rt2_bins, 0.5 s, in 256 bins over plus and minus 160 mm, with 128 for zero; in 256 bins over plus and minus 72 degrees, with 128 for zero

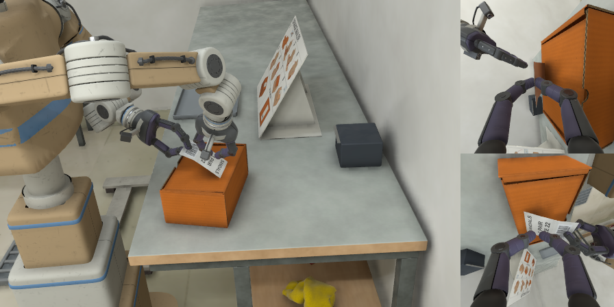R 452 -105 165, -13 54 -83, -91 27 32, 4, tips 0 -10 146, 0 10 147. L 382 -48 152, 79 -52 -32, -33 9 -94, 0, tips 0 3 145, 0 -9 146. Base. Camera 500 -1100 726, -1 87 -49, 100 -4 -8

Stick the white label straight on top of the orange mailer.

0 128 150 94 128 129 127 246 128 128 128 128 128 128 128 129 116 128 128 128 255 128 128 128 128 128 128 128 128 128
